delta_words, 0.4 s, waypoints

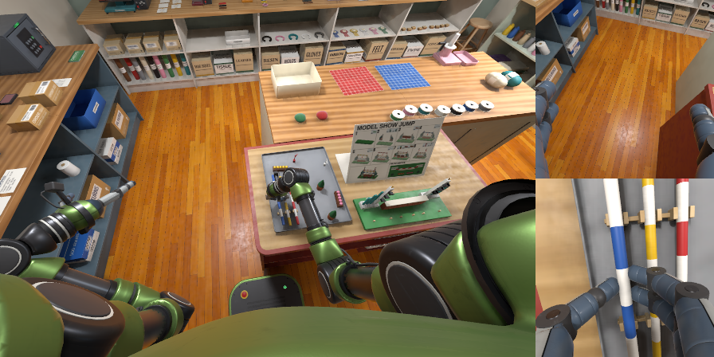R 47 855 407, 7 98 17, 99 -9 14, 7, tips 0 -13 145, 12 11 147, -12 12 147. L -455 496 252, -27 58 77, 95 0 33, 126, tips 0 75 145, 12 -74 147, -12 -74 147. Base. Camera 904, 0 86 51, 100 0 0

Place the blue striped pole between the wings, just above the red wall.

R right 140 up 79 near 33 tipaway 1 cw 20 tipleft 1 close 7t500508497i500492497m500495499 L right 0 B500500500
